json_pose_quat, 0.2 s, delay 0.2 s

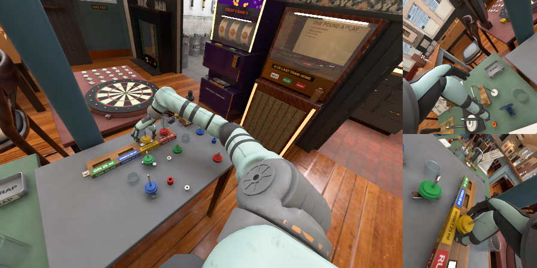R 551 -319 47, 0 1 -100, 46 89 0, 50, tips 12 8 104, 18 71 105, 3 70 105. L 516 205 284, 0 0 -100, -100 0 0, 81, tips 13 10 103, 18 -89 104, 3 -90 105. Base. Head -52 37. Camera 119 -69 515, 40 -63 -67, -78 -61 11
{"right": {"position": [0.551, -0.319, 0.047], "rotation": [0.001, -0.239, -0.971, -0.003], "gripper": 0.050, "thumb": [0.012, 0.008, 0.104], "index": [0.018, 0.071, 0.105], "middle": [0.003, 0.070, 0.105]}, "left": {"position": [0.516, 0.205, 0.284], "rotation": [0.000, 0.708, -0.707, -0.001], "gripper": 0.081, "thumb": [0.013, 0.010, 0.103], "index": [0.018, -0.089, 0.104], "middle": [0.003, -0.090, 0.105]}, "base": [0.000, 0.000, 0.000], "head": [-0.914, 0.648]}

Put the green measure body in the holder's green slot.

{"right": {"position": [0.552, -0.318, 0.053], "gripper": 0.052, "thumb": [0.013, 0.007, 0.104], "index": [0.018, 0.072, 0.105], "middle": [0.003, 0.071, 0.105]}}
